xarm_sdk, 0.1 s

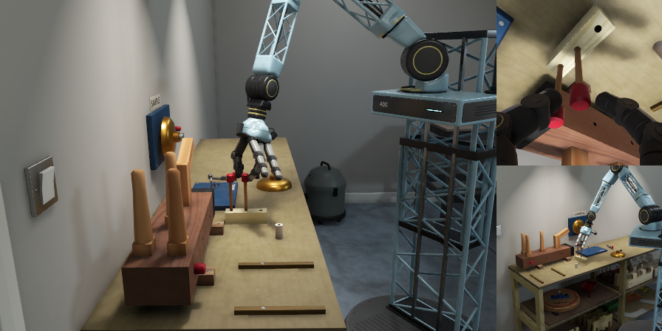R 667 -159 1027, 30 10 -95, -16 99 5, 36, tips 0 -31 175, 30 122 159, 0 28 178, -30 124 157. Camera 1332 1042 1411, -47 -84 -25, -87 50 -2
arm.set_servo_cartesian([666.9, -159.4, 1026.7, 176.9, 18.2, -171.9])
arm.set_gripper_position(202)
arm.move_thumb(0.0, -31.0, 175.5)
arm.move_index(30.3, 122.2, 159.2)
arm.move_middle(0.0, 28.4, 178.2)
arm.move_ring(-30.3, 124.5, 157.1)

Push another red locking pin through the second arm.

arm.set_servo_cartesian([666.9, -159.4, 1025.7, 177.0, 18.2, -172.0])
arm.set_gripper_position(200)
arm.move_thumb(0.0, -31.2, 175.4)
arm.move_index(30.3, 124.3, 157.2)
arm.move_middle(0.0, 28.4, 178.1)
arm.move_ring(-30.3, 124.4, 157.3)
